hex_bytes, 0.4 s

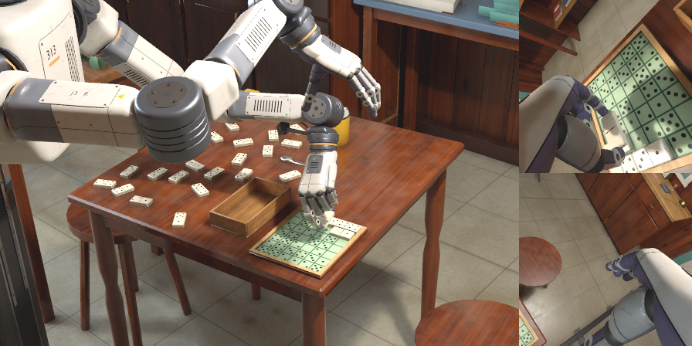R 112 609 1302, 0 100 0, 99 0 -13, 96, tips 15 -12 123, 21 106 124, 4 106 125, -13 107 122, -28 104 102. L 91 925 1436, 28 96 -2, 48 -12 87, 29, tips 15 -15 124, 15 -75 125, 6 -44 63, -10 -42 56, -22 -42 51. Base. Camera 983, -2 49 87, 100 5 0

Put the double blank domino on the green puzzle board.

8008008008008008000008008008008008008008008008008008008008008008006906C48F38357C7911DAE800800800800800800800800800800800800800800800800800800
